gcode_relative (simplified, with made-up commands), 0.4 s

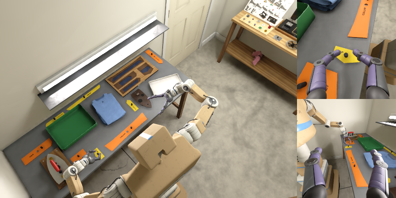R 368 -283 332, 10 98 -17, 99 -10 -4, 126, tips 0 -74 146, 0 74 147. L 441 233 55, 29 -64 -71, -91 -42 0, 31, tips 0 25 146, 0 -23 147. Base. Camera -198 225 1684, 40 -32 -86, -63 -78 0

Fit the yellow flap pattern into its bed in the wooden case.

T2 G91 G1 X0.9 Y0.6 Z-25.8 A0.0 B0.0 C0.0 S18.7
T2 M100 (thumb) 0.0 -4.7 0.0
T2 M100 (index) 0.0 4.9 0.1
